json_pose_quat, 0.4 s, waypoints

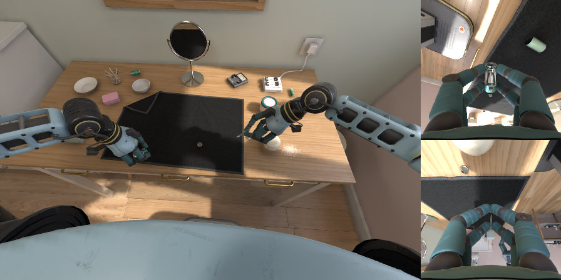R 437 -102 126, 0 56 -83, -100 0 1, 0, tips 19 -7 131, 19 6 130, -19 8 131, -19 -8 131. L 340 260 105, 11 -18 -98, 88 48 1, 14, tips 19 15 130, 19 -15 130, -19 -17 130, -19 16 131. Base. Head 6 60. Camera 119 7 617, 49 5 -87, 10 -100 0
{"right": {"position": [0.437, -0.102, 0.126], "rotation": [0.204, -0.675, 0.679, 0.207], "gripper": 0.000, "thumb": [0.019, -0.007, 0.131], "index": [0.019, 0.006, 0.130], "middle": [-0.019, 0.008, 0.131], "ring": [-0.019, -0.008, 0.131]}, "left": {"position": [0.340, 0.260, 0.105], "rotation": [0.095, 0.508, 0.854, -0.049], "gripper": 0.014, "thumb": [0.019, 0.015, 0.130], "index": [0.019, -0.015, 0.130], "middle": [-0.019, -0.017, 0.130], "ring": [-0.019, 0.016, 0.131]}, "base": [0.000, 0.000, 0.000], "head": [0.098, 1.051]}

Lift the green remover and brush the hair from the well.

{"right": {"position": [0.437, -0.102, 0.127], "rotation": [0.204, -0.675, 0.678, 0.207], "thumb": [0.019, -0.005, 0.130], "index": [0.019, 0.003, 0.129], "middle": [-0.019, 0.003, 0.129], "ring": [-0.019, -0.003, 0.129]}, "left": {"position": [0.350, 0.211, 0.114], "rotation": [0.157, 0.772, 0.614, -0.049], "gripper": 0.000, "thumb": [0.019, -0.002, 0.122], "index": [0.019, 0.013, 0.115], "middle": [-0.019, 0.012, 0.115], "ring": [-0.019, -0.013, 0.114]}}
